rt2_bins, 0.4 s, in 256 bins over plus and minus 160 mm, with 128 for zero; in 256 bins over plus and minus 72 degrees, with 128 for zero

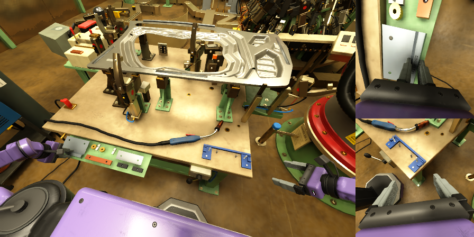R 376 -356 135, 37 53 -76, 82 -57 0, 94. L 266 665 2, 34 -3 -94, -94 -1 -34, 21. Base. Head 14 53. Camera 122 17 706, 58 15 -80, 24 -97 0

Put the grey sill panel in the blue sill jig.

0 128 128 128 128 128 128 0 128 128 128 128 128 128 158 128 128 128 128 128
